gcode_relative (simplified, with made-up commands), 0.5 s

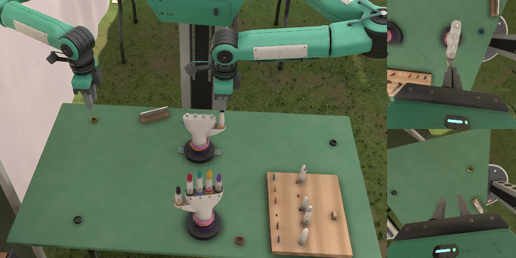R 434 -260 178, -1 1 -100, -100 -8 1, 31. L 419 129 204, -5 -1 -100, -100 -8 5, 1. Base. Camera 1388 207 1094, -69 -12 -71, -16 99 -1

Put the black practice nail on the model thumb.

T2 G91 G1 X-0.1 Y0.4 Z-3.8 A0.0 B0.0 C0.0 S0.0
